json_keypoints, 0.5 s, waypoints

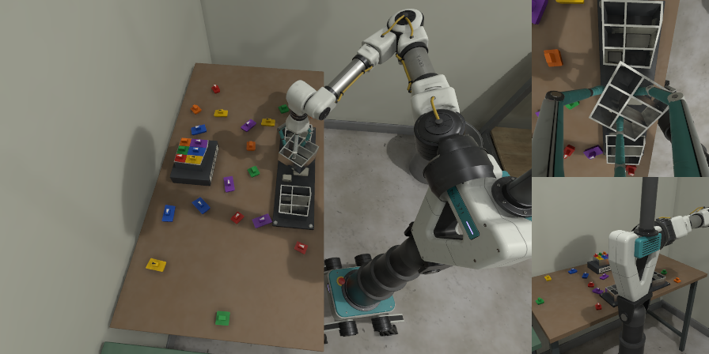R 309 -480 974, 0 0 -100, -76 65 0, 55, tips 0 -40 199, 27 15 199, -27 14 199. Base. Camera 503 196 1946, -6 -50 -86, -99 12 0
{"arm": {"points": [309.4, -479.6, 1094.1, 337.6, -504.0, 974.1, 281.0, -455.2, 974.1], "thumb": [0.0, -39.9, 198.8], "index": [26.8, 14.8, 198.9], "middle": [-27.2, 14.5, 198.7]}, "base": [0.0, 0.0, 0.000]}

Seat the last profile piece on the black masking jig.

{"arm": {"points": [320.5, -438.8, 1055.6, 349.7, -444.8, 935.5, 291.0, -431.7, 935.6], "thumb": [0.0, -12.4, 193.8], "index": [9.9, -6.6, 190.9], "middle": [-12.0, -6.0, 191.8]}, "base": [-0.1, -0.2, -0.001]}
